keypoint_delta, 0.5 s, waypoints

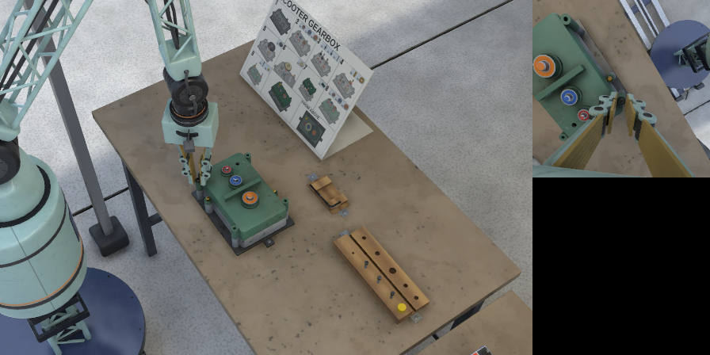R -176 1439 1099, 0 100 0, -99 0 14, 18. Camera 1547, 0 80 60, 100 0 0

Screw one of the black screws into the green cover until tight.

R500500501492500528507499471
